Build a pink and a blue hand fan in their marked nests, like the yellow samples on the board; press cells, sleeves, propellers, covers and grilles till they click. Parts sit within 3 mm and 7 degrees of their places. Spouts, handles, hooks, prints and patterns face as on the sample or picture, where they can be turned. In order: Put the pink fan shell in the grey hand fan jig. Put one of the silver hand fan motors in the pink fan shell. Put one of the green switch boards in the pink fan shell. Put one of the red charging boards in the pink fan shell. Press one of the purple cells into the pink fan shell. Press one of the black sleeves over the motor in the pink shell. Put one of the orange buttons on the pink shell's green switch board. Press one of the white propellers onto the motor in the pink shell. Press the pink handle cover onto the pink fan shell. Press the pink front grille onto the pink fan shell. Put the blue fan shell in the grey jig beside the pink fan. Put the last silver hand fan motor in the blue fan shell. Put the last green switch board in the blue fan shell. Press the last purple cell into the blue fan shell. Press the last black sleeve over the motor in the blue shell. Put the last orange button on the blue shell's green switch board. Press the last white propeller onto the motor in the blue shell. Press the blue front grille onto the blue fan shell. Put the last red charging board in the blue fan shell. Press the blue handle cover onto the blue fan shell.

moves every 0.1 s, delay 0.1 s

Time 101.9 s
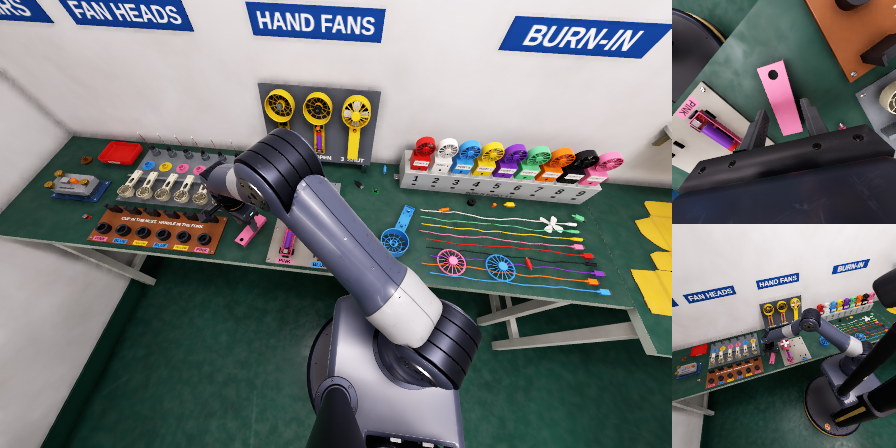C560 R427676347500600500413500549047e480566306

hold
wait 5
R501504499
R501509499
R501513499
R501514500
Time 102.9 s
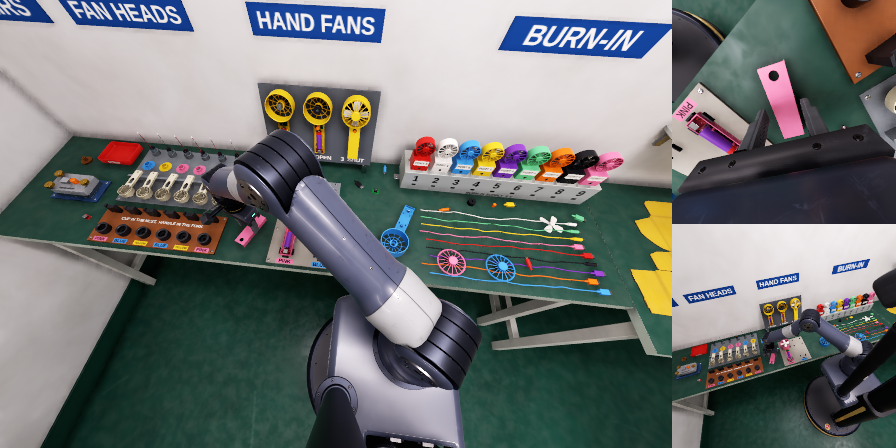C560 R427680347500600500413500550047e479568307

R501512500
R501508499501500500500
R501504499
hold
hold
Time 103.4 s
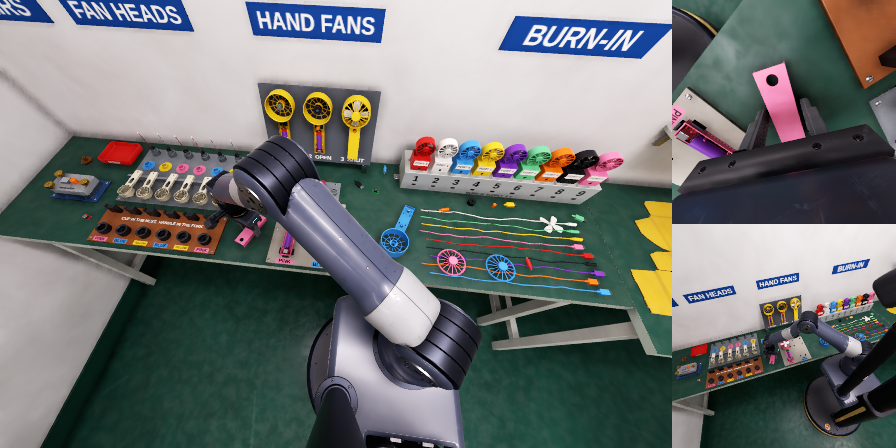C560 R427684347500600501413500549047e478570308

R501499500500500500482
hold
R501499499
hold
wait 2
R501492500
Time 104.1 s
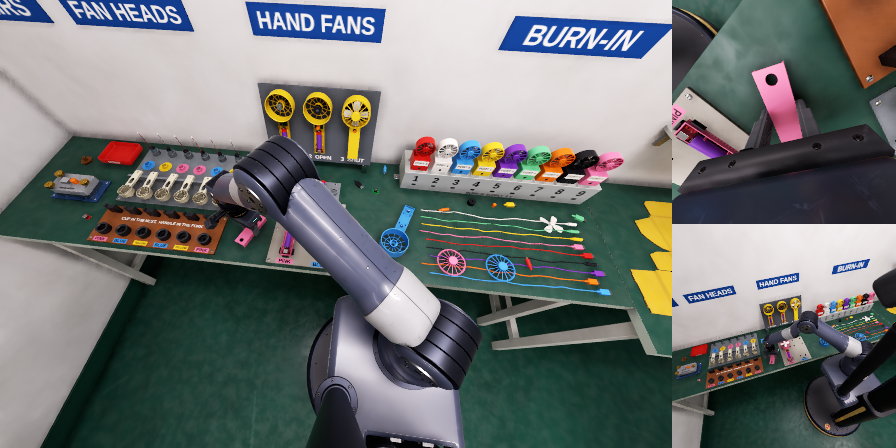C560 R427684347500600501413500549035e478570308

R501484500500501500500
R503481499500507500500
R504481498500515500500
R507484498500523500500
R509486498500529500500
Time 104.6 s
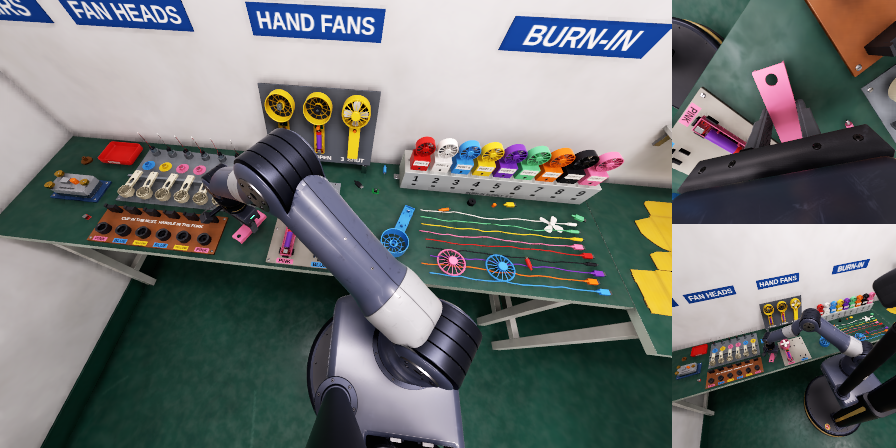C560 R428676347500600501422500563035e481564305

R511489497500531500500
R512490496500532500500
R514493496500531500500
R515495496500532500500
R515496496500532500500
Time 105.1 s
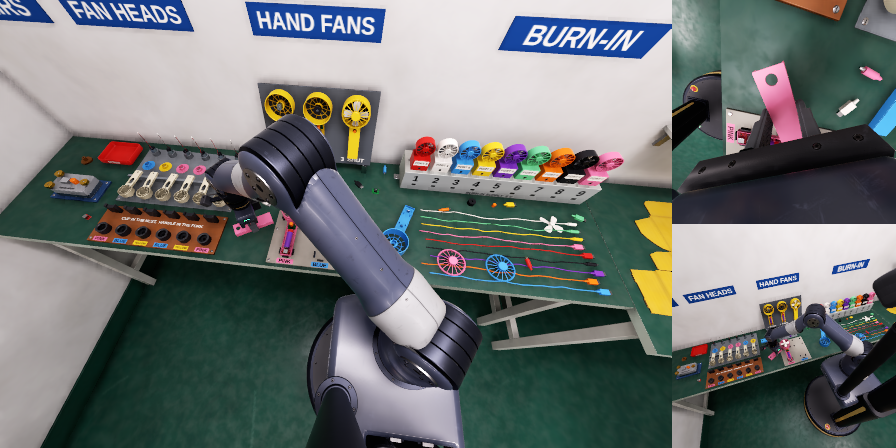C560 R435671346500600501471499596035e485558304

R515497496500532500500
R516498496500532500500
R516498496500532500500
R516499496500532500500
R515499496500532500500
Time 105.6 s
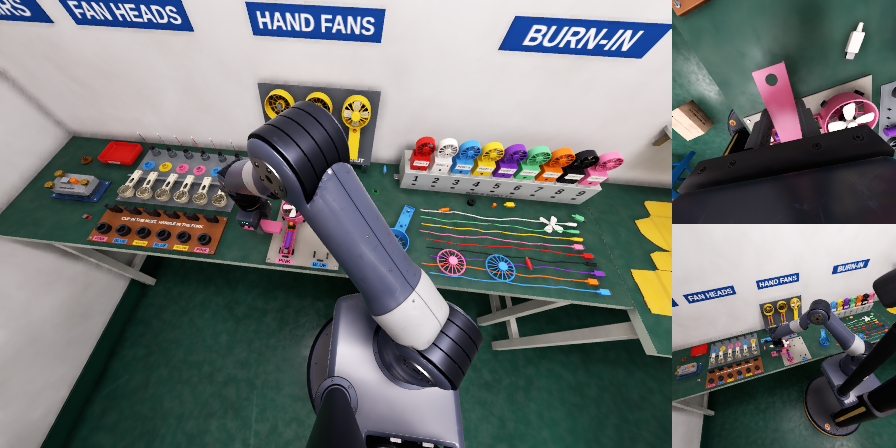C560 R443670344500600500531500595035e489553303

R515499496500532500500
R516499496500532500500
R516499496500532500500
R515499496500532500500
R515499496500532500500
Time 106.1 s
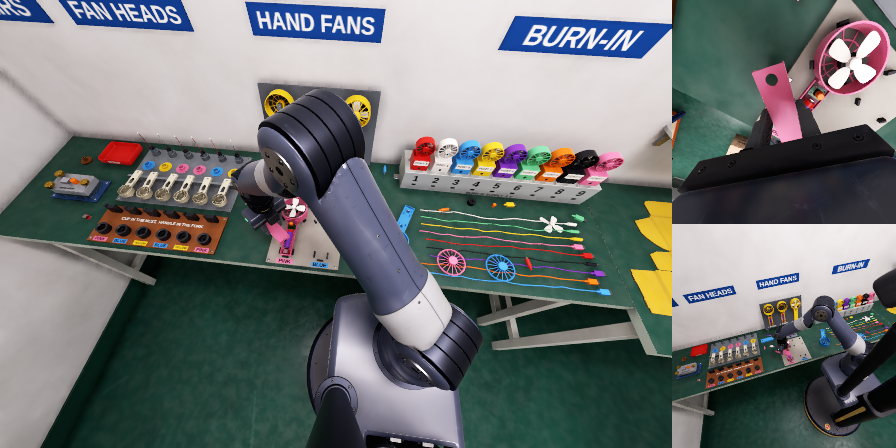C560 R451670341500600500583500556035e493549302

R516500496500532500500
R515500496500531500500
R514500496500530500500
R512500497500525500500
R511501497500520500500
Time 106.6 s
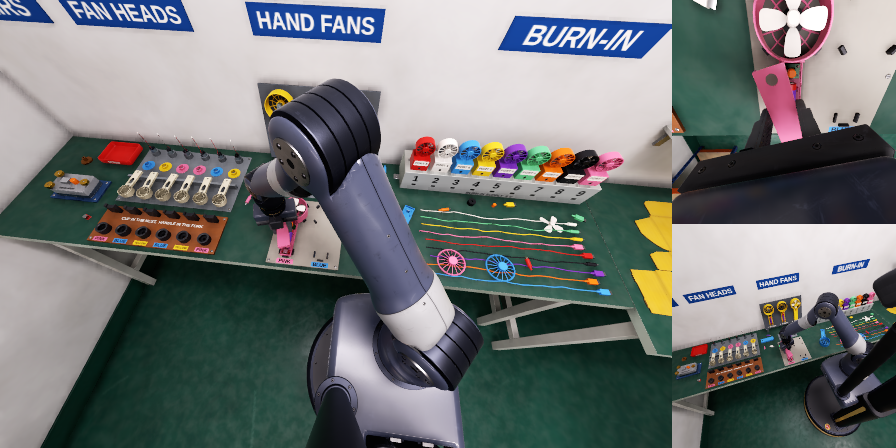C560 R458671340500600500600500506035e497547302

R507504498500514500500
R504507499500508500500
R502506499500503500500
R501502499
hold
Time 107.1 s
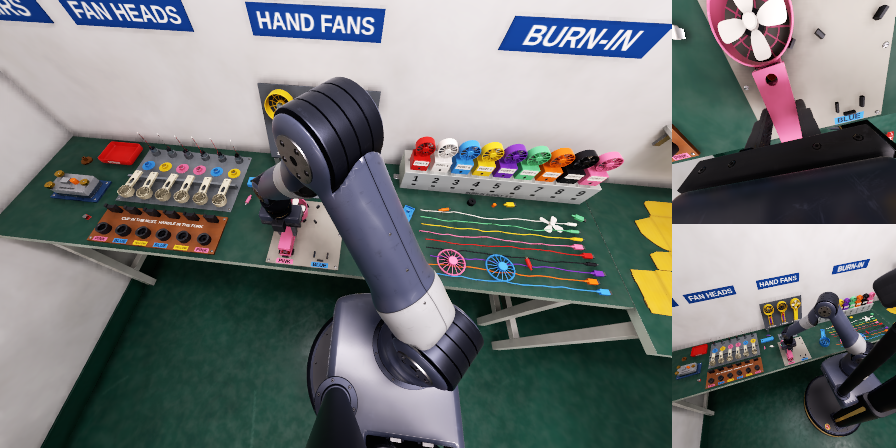C560 R461673339500600500599500488035e497547303

hold
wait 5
R500500499
R498501498
R497502498
R499503499
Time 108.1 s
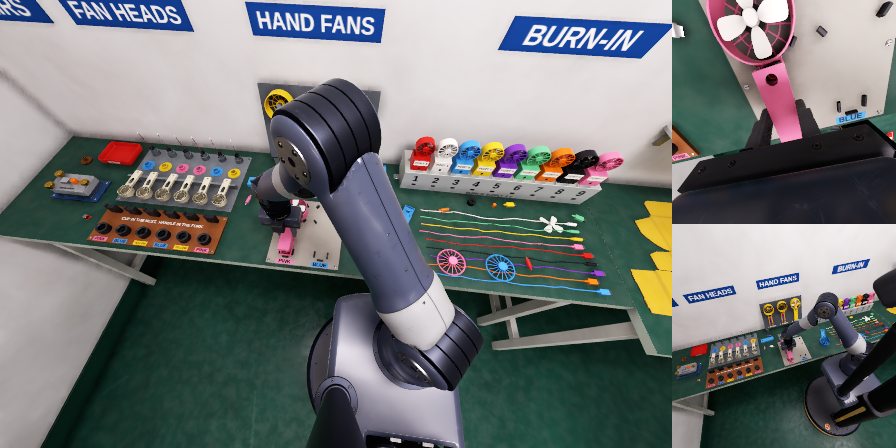C560 R460674339500600500599500488035e496548303

R501504500
R501504500
R501504499
R501504499
R501505499
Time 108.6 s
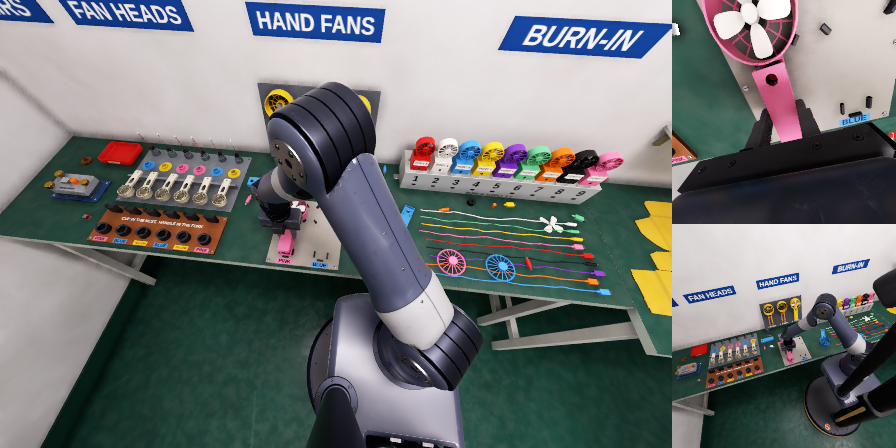C560 R460676339500600500599500488035e495549304

R500504500
R500504500
R501504500
R501504500
R501504501
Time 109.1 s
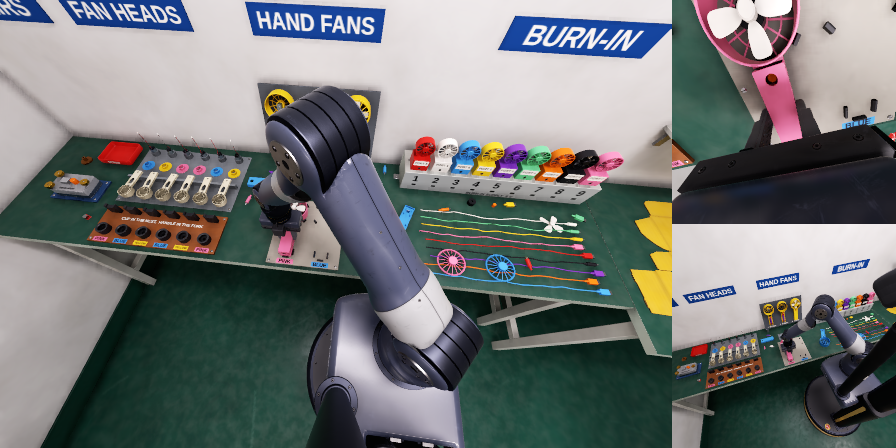C560 R459679339500600500599500488035e494551305

R501504501
R501504500
R501504499
R501504499
R501505499
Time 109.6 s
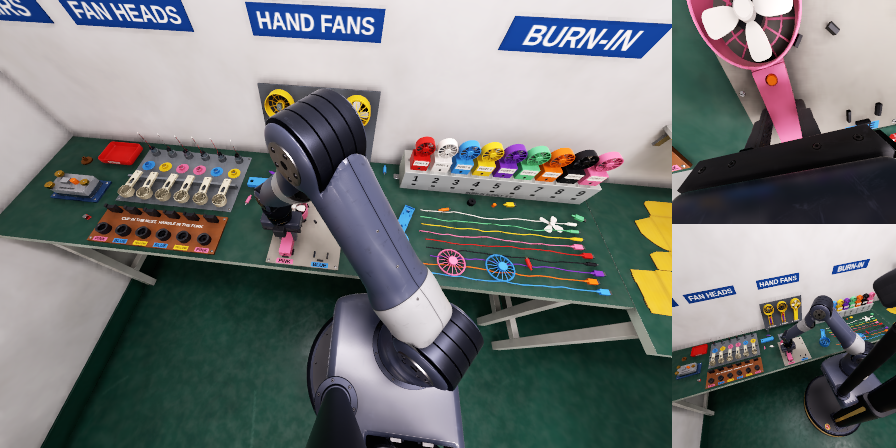C560 R459681340500600500599500488035e493552306

hold
hold
R501507499500500500492
R501510499
R501512499
R501513499
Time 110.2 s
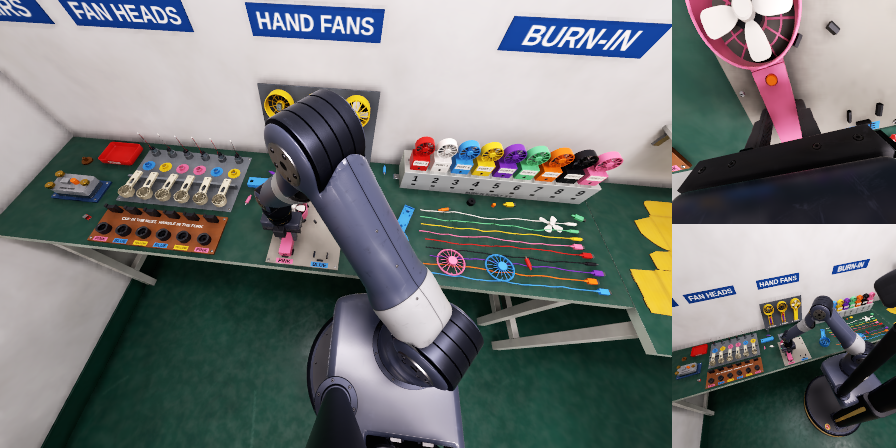C560 R459681340500600500599500488035e492553307

R501514499
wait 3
R501510499
R501506499
R501502499
R501500499500500500510
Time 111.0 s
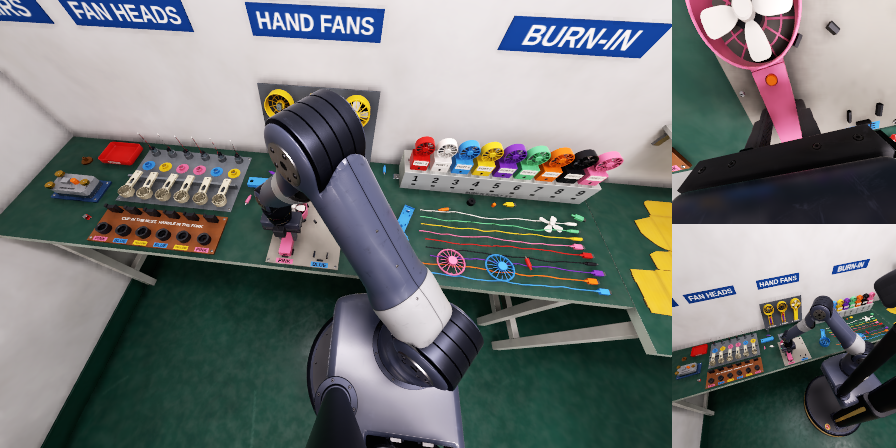C560 R459681339500600500599500488035e493552306

R501499499500500500507
hold
hold
R501498500
R501491500
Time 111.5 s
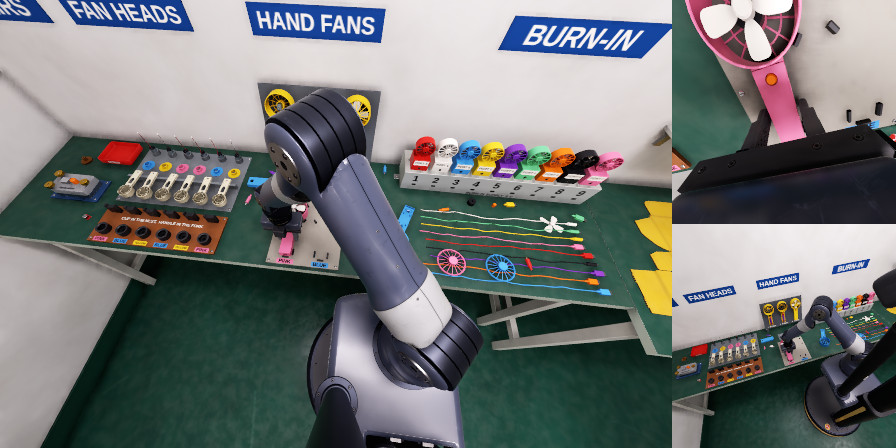C560 R460681339500600500599500488042e493552306

R502483500
R508476498
R517473497500500500497
R532478495
R546486493
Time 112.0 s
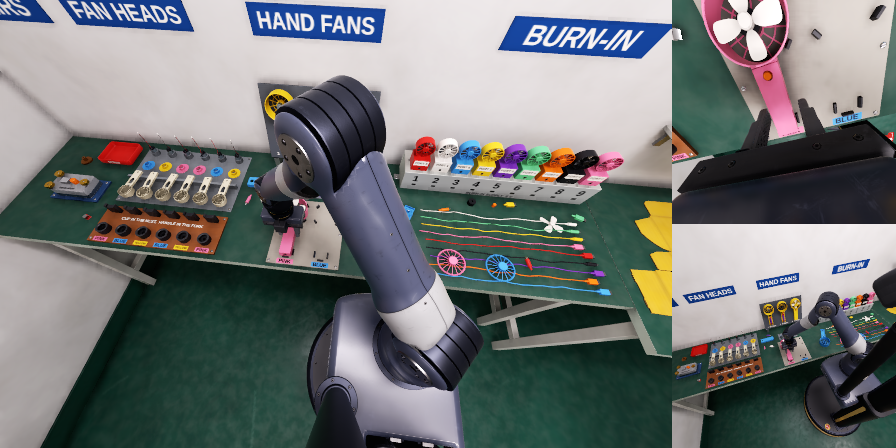C560 R465670339500600500599500488039e501543301

R556493491
R560497490
R563499490
R563500490
R564500490
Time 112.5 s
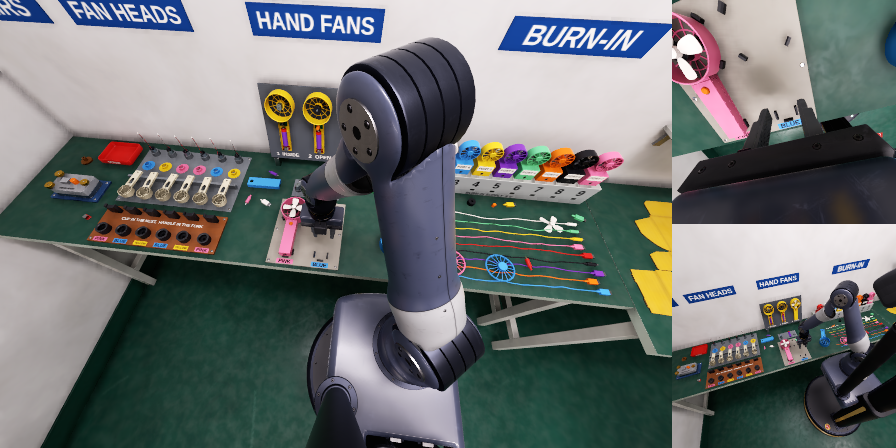C560 R496668334500600500599500488039e519535298

R562500491
R563500491
R564500490
R564500490
R564500490
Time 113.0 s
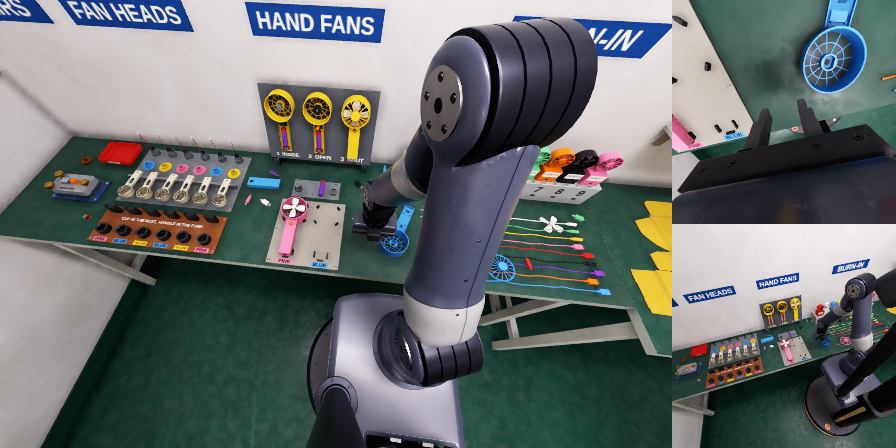C560 R530668328499600500599501488039e537531296

R563500491
R564500491500501499500
R564500491
R563500491
R561501491
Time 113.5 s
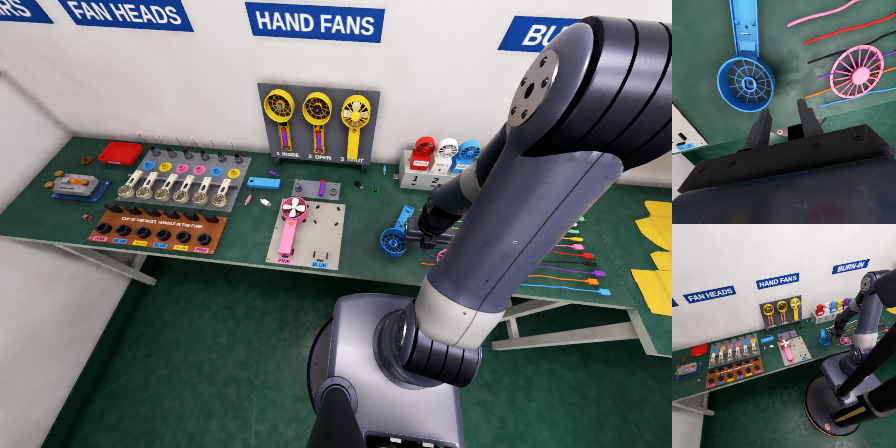C560 R564668323499600500599501487039e555531293

R558503492
R548509494
R535514495
R520516498
R508515500
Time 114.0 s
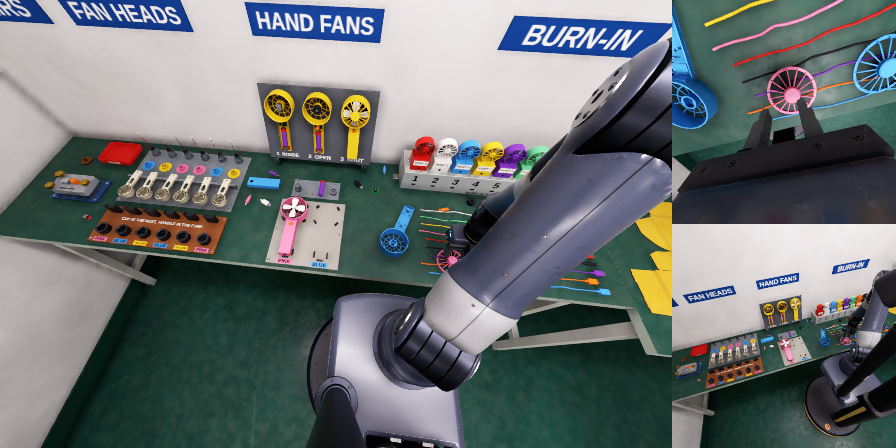C560 R589672319500600500599500487039e570536295

R502509500
R501503500
hold
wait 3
R499500500
hold
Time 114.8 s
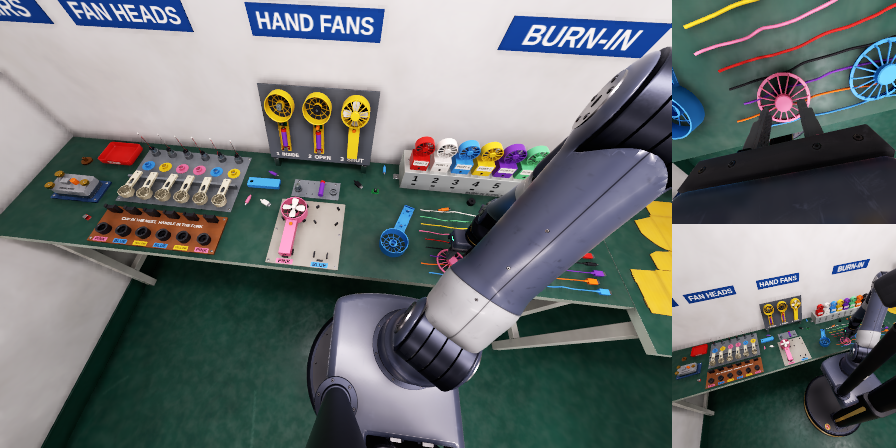C560 R590676319500600500599500487039e571538297

hold
hold
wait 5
R500508500
R500515499
R500516499
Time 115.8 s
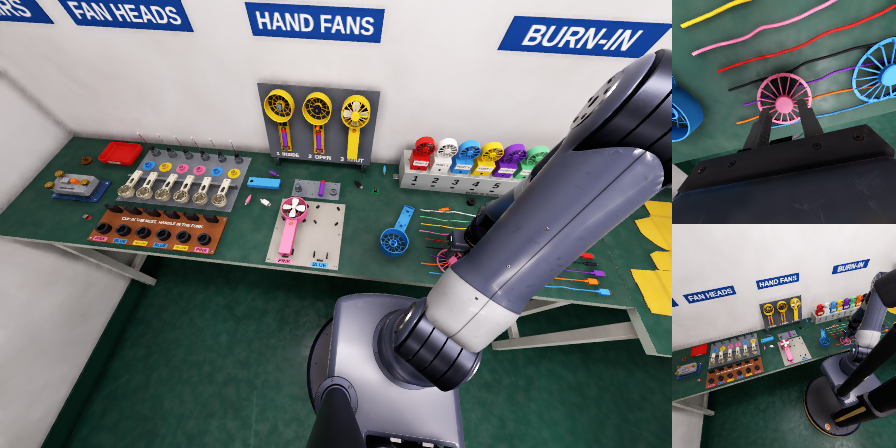C560 R589679319500600500599500487039e573540299

R500512500
R500506500
hold
hold
R500500499500500500481
hold
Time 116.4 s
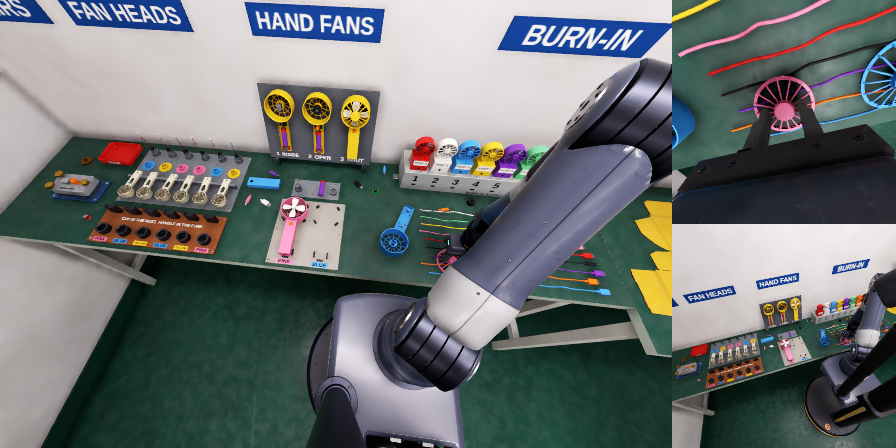C560 R589682319500600500599500487039e575543302

hold
hold
R500500500
hold
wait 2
R500492500
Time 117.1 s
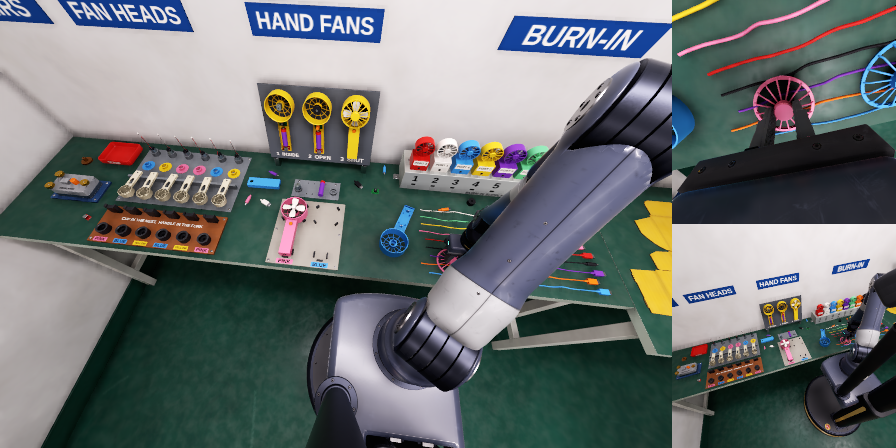C560 R589682319500600500599500487026e575543302

R500483500
R496473501
R490466503
R480468506500499500500
R470476510
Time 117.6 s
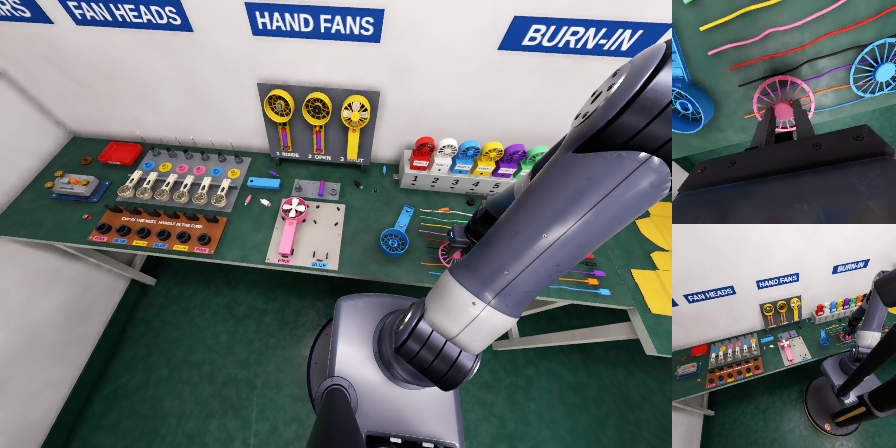C560 R585668321501600500599499488026e564533292

R458485515500499501500
R450494518500499501500
R445499520
R443500520500499501500
R442500520
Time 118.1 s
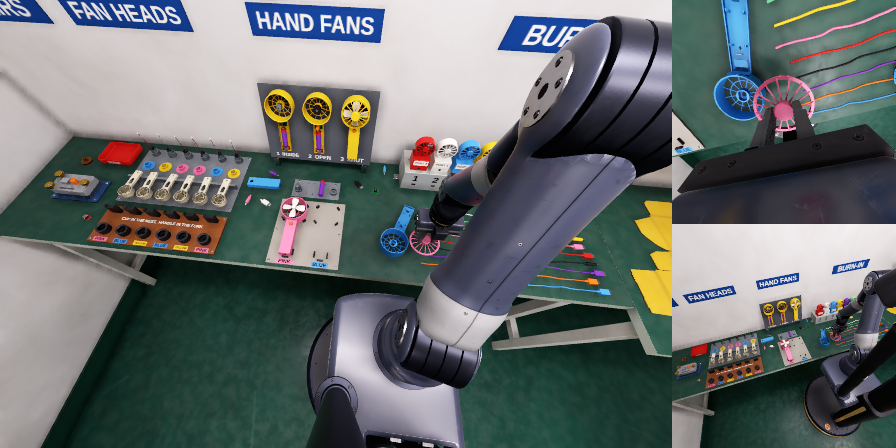C560 R558664331501600500599499489026e549531294

R442500520501499501500
R441501521501498501500
R442501521
R443500521500499501500
R442500521500499501500
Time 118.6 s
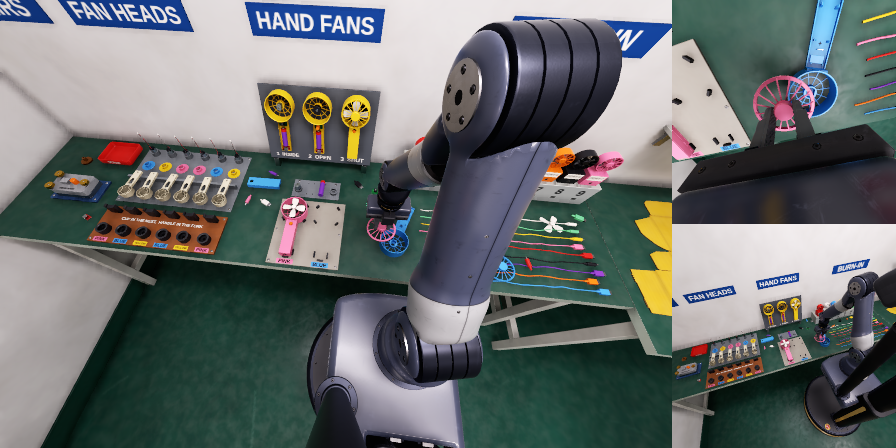C560 R527664342501600500600499492026e533533300

R442500521500499501500
R443501521500499501500
R443501521
R443500521500499501500
R442500521
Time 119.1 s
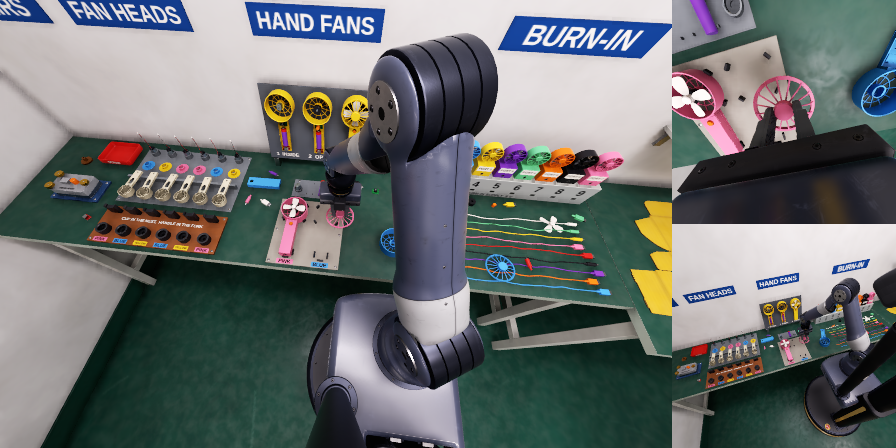C560 R495664354500600500600500494026e517540306

R444501521501499501500
R447501520501498501500
R450501518
R460504514
R471508510
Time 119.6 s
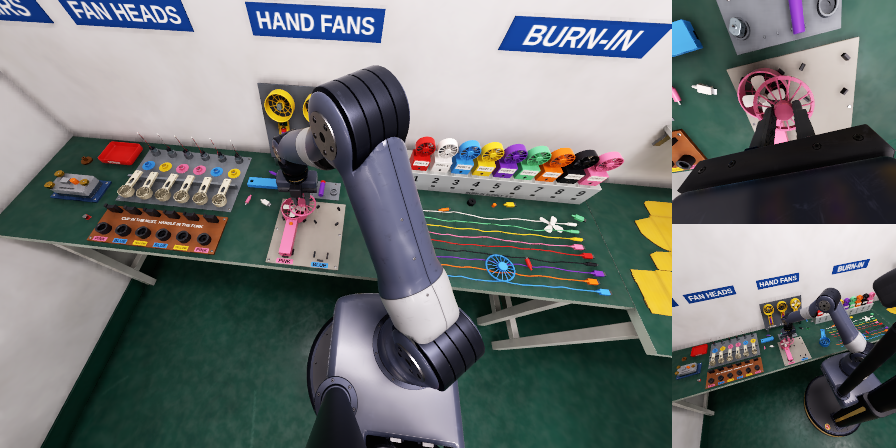C560 R467665364500600500600500495026e503550312

R483511506
R495511502
R500507500
hold
hold
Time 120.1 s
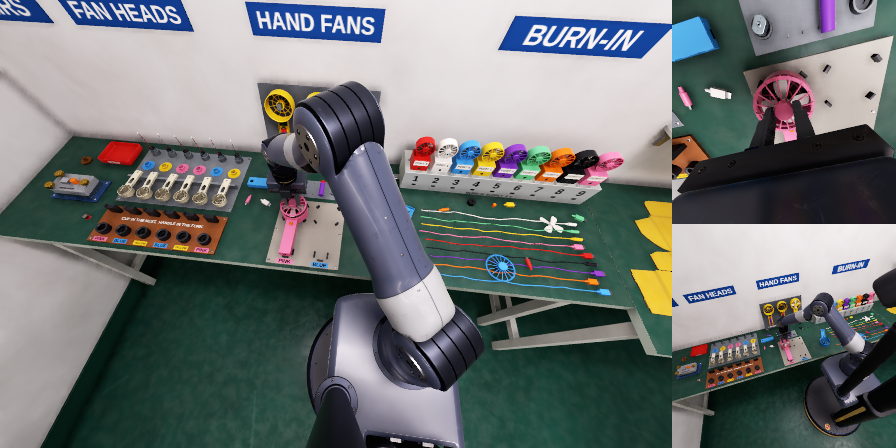C560 R462670366500600500600500495026e500555314

hold
hold
hold
R502499499
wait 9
R501501499500499500500
R501503499
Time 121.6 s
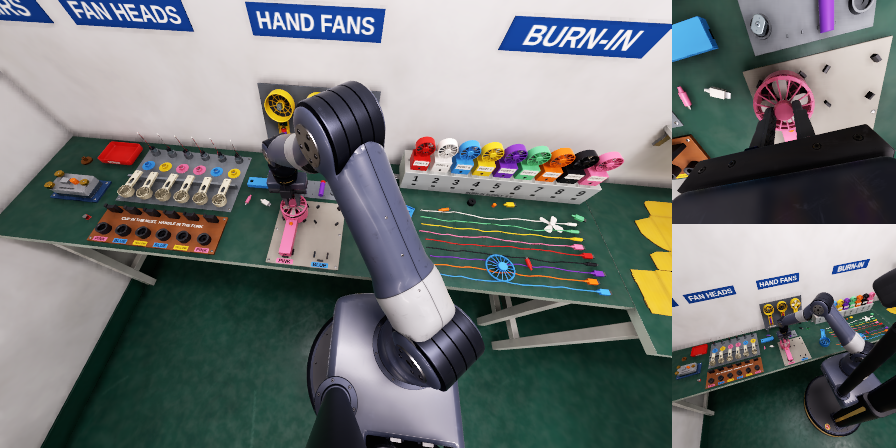C560 R463670366500600500600500496026e500555314

R501504499
R501504499
R501504499
R501504499
R501504499
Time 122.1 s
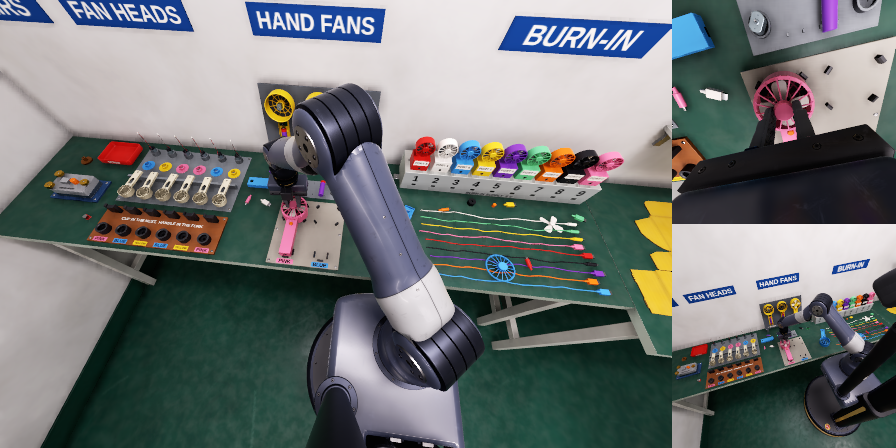C560 R463673365500600500600500496026e499556315

R501505499
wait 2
R501507499500500500492
R501510499
R501512499
R501513499
R501514499
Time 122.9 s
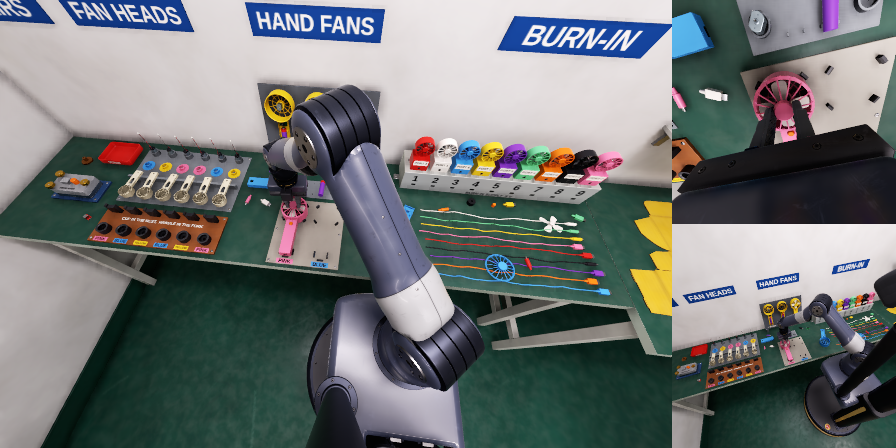C560 R462673366500600501600500496026e498557316

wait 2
R501510499
R501506499
R501502499
R501500499499500500510
R501499499499500500508
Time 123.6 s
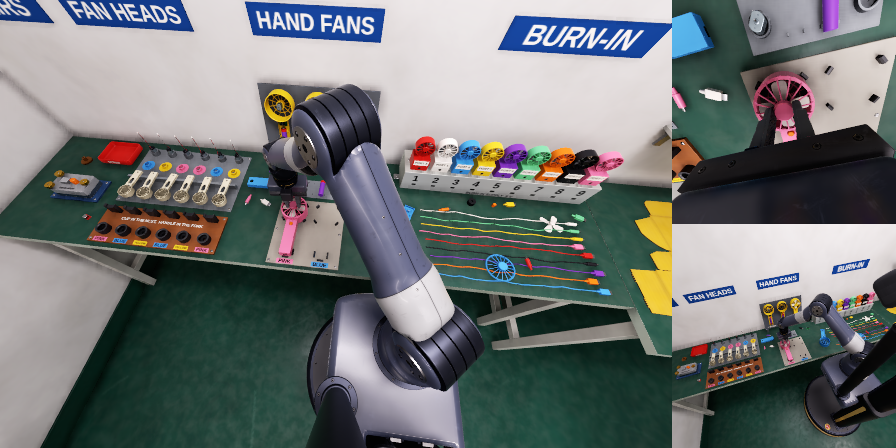C560 R463673365500600500600500496031e499556315

hold
hold
R501498500
R501492500
R502486499
R507487498501501500500
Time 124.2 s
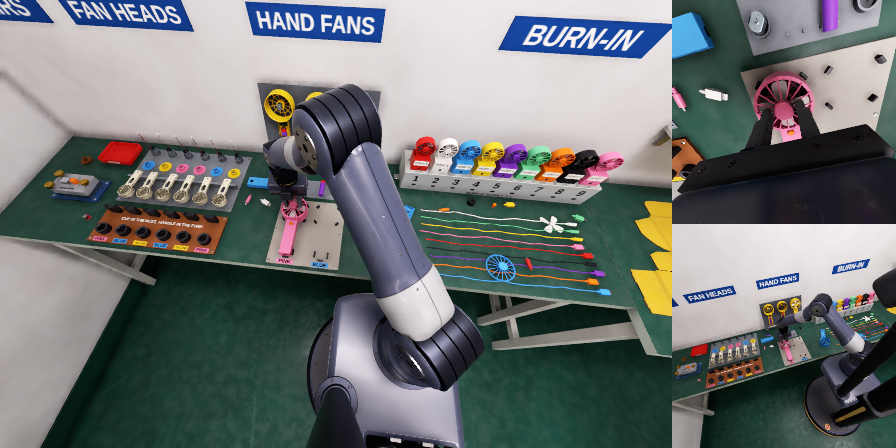C560 R463671365500600500600500496034e500555314

R514492497500502500500
R525495495500504500500
R535498493500505500500
R546499491500506500500
R555499489500508500500
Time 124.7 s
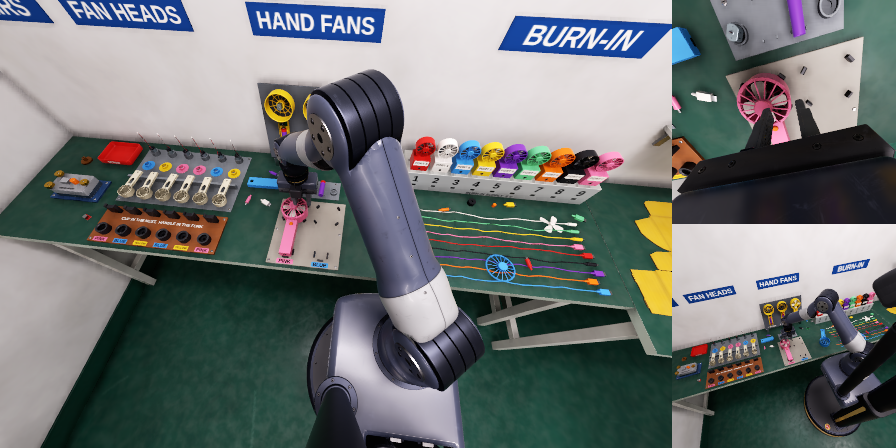C560 R475668363500600500600500490034e508548312

R560499488500509500500
R561500488500509500500
R561500488500508500500
R562499488500508500500
R561499488500509499500
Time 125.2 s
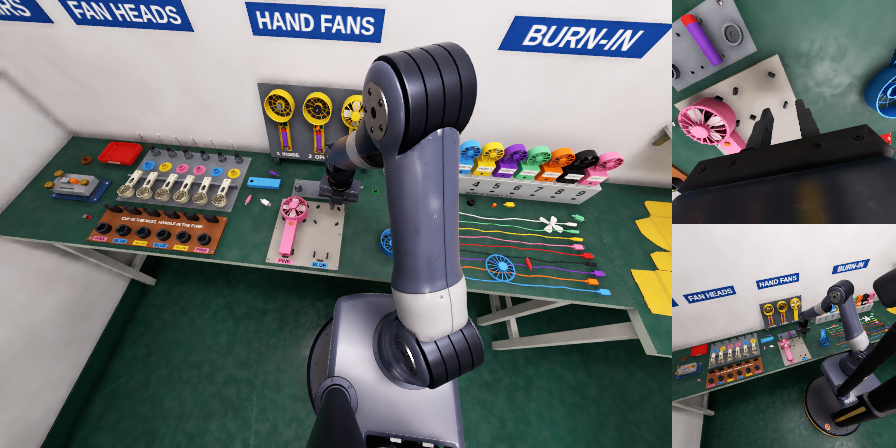C560 R508668357499600500597501474034e525540309

R561499488500509499500
R561500488500508499500
R559500489500508499500
R552500490500508499500
R543500492500506500513
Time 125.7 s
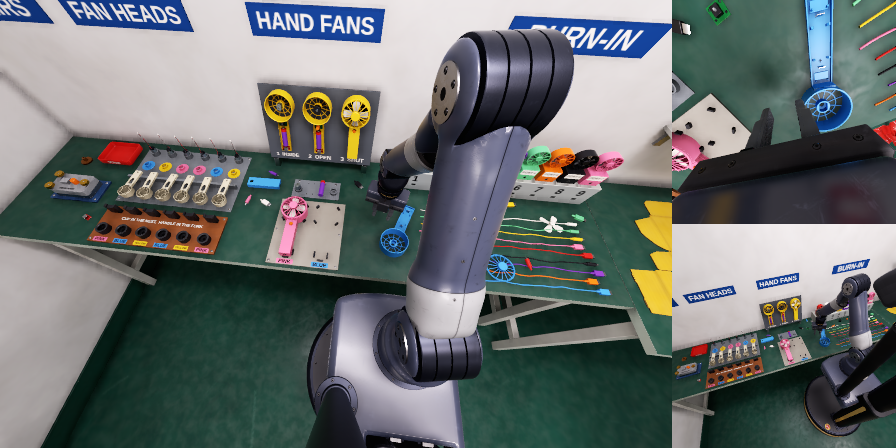C560 R540668351500600500591500459034e542537307

R531503494500504500500
R520505496500503499500
R510509498
R503512500
R501508500
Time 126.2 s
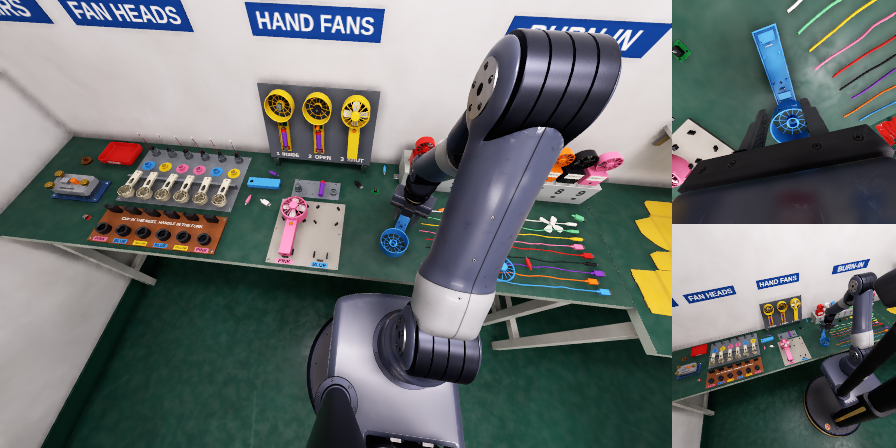C560 R552671349500600500588500453047e547539309

R500502500
hold
hold
hold
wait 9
R500508499
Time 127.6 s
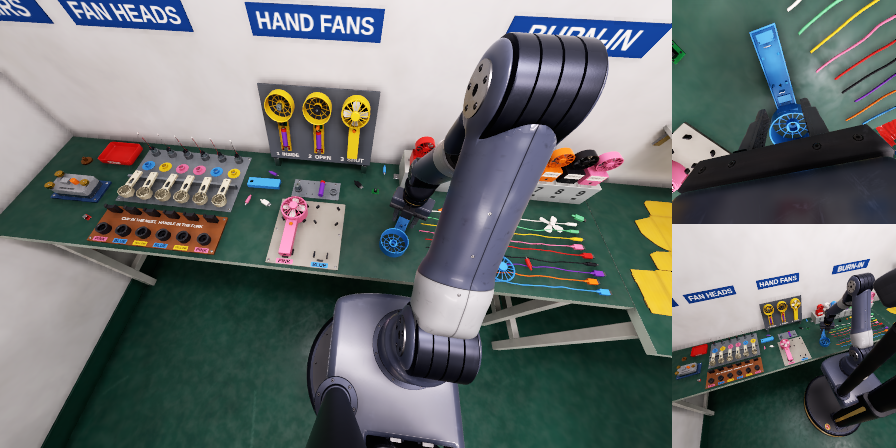C560 R552673349500600500588500453047e547539309

R500516499500501500500
R500523499
R500525500
R500522500
R501514499
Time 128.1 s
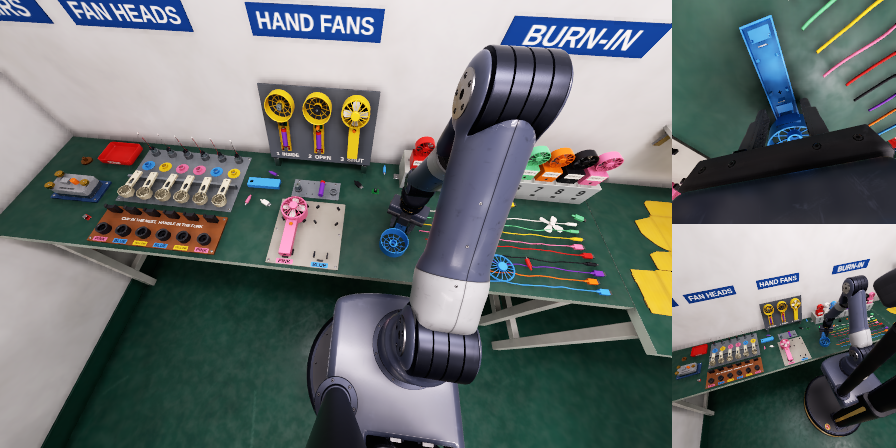C560 R552684349500600500588500453047e548547318

R501506499
hold
hold
R500499499500500500483
hold
R500500499
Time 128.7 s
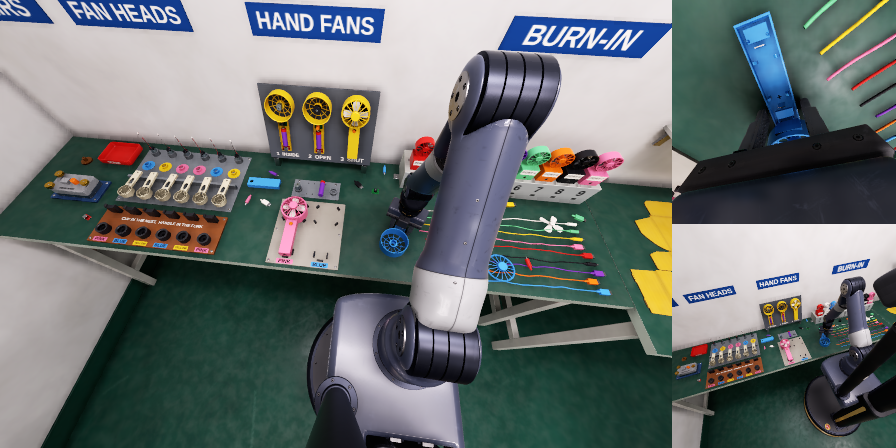C560 R552686349500600500588500452039e549548320

hold
hold
hold
R500492499
R500483499500498500500
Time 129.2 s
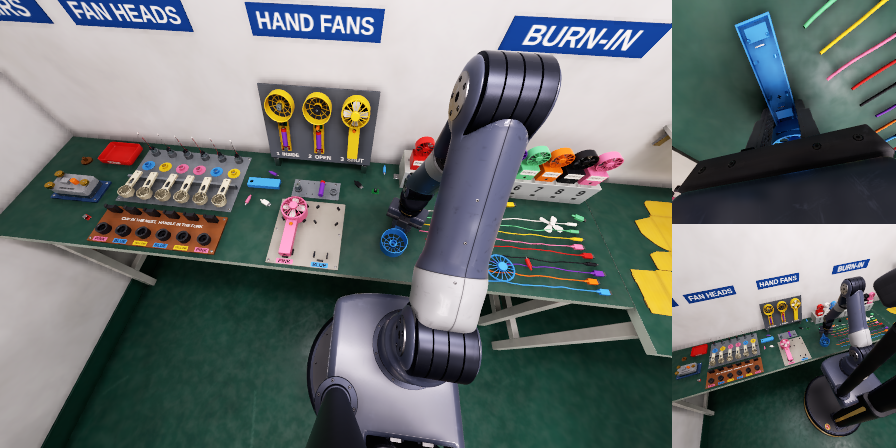C560 R552684348500600500588500452033e548547319

R498476499500491500500
R495472500500483500500
R491474500500475500500
R487479499500470500500
R482484499500467500500
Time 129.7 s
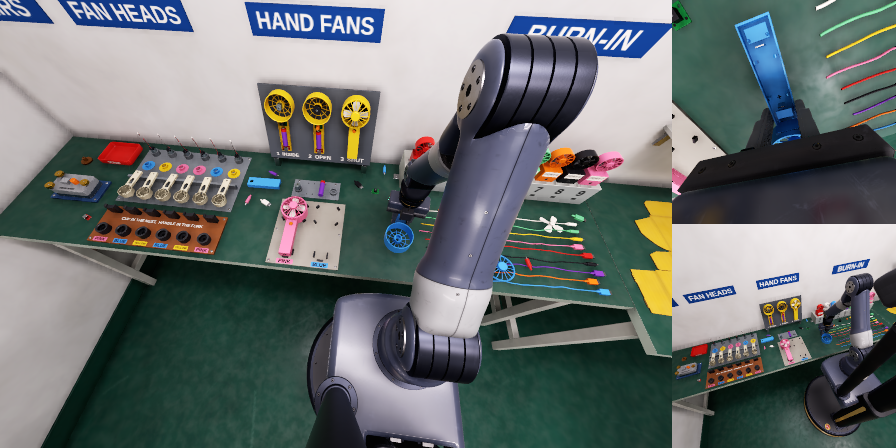C560 R548671348500600500599500487033e545538309

R479487499500466500500
R477491498500465501500
R476495498500466501500
R475499499500466500500
R475500499500466500500
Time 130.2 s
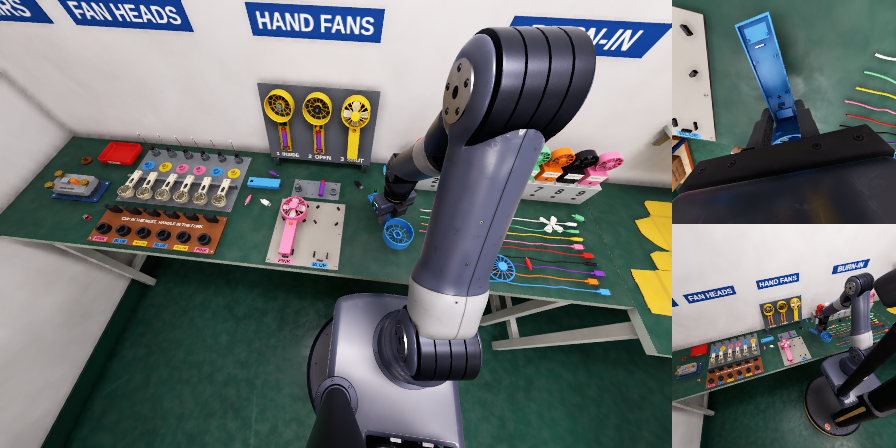C560 R536668348500600500586500550033e538536305

R476500499500466500500
R475499498500465500500
R475499498500466500500
R475499499500466501500
R476500499500466501500
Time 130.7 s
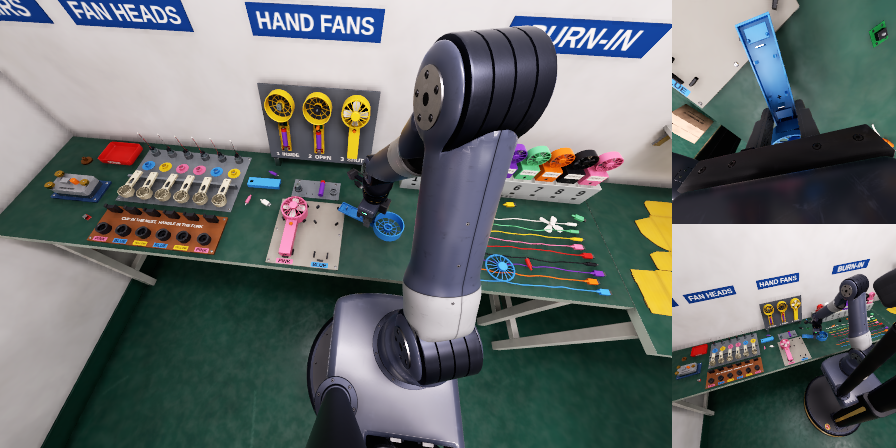C560 R522668348500600500538499592033e530536305

R476500499500466500500
R475499499500466500500
R475499498500466500500
R476499498500466500500
R476500499500466500500
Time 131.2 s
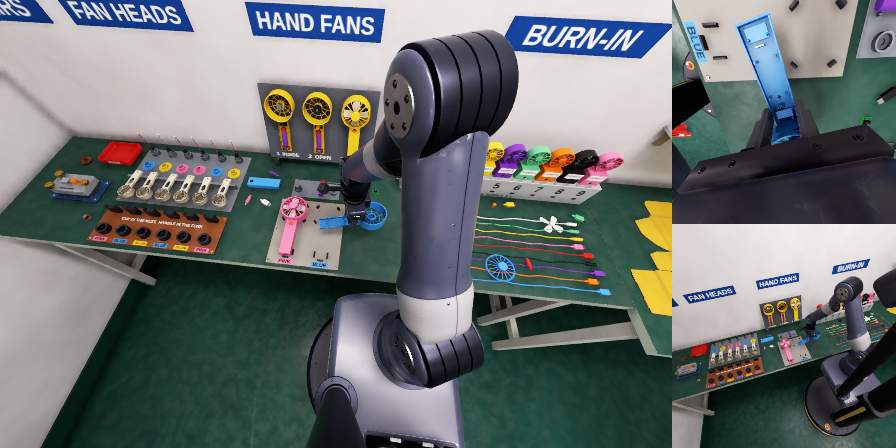C560 R508668347501600500474500596033e523537305

R476500499500466501500
R476501499500466501500
R476504499500466500500
R477507498500466500500
R479511499500465500500
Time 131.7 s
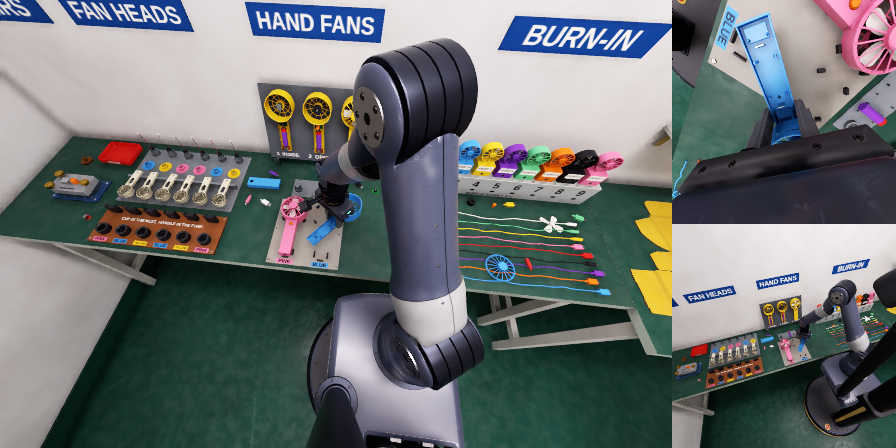C560 R494670347501600500421500561033e515540306

R484515499500467500500
R489517499500471501500
R494516499500476501500
R498514499500484500500
R501513499500490500500
